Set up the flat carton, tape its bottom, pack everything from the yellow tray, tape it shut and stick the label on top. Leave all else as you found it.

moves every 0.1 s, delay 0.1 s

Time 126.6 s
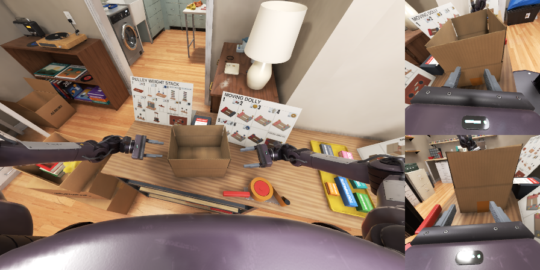C555 R554661325402521496496500600080e617578271 L451646332590542511495534406054e380553272 E500554

R525495471 L507468491515505517500e484474469
R529494461 L513462488516508523500e486479467
R533493453 L519455485517512529500e490484473
R535494447 L524457481515515533500e500487495
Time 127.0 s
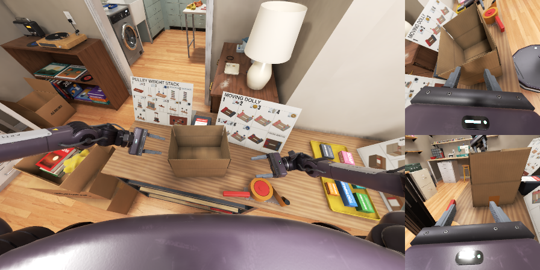C555 R567658309402521496496500600080e624570261 L457629327573567515470551419054e373544257 E500554

R533494448 L528462479511516534500e510480521
R526495459 L532469480506517532500e528467548
R518496470 L536477480503517531500e545456563
R510498482 L539486480500517528500e562453565
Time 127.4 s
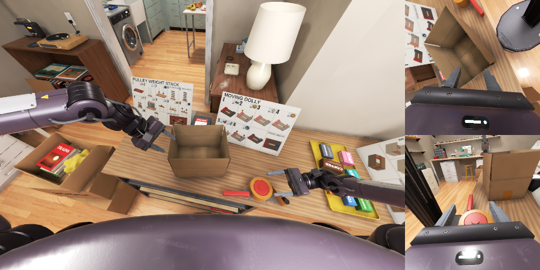C554 R578656291402521496496500600080e629563253 L470615319536593510429534438054e384531274 E500554

R504499493 L540494480497516524500
R500499498 L539498482496514521500
L536503487497512517500
L528506491498509512500
